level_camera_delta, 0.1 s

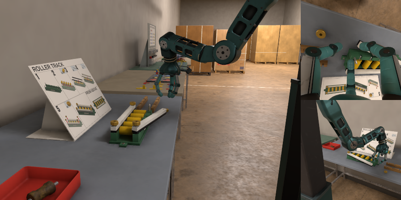R 81 241 1123, -10 97 -22, -36 -24 -90, 44, tips 0 -30 153, 27 15 153, -26 15 152. Base. Camera 349, 0 23 97, 100 0 0

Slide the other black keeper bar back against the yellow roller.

R491504501500500499499i500500500m500500500 B501500500
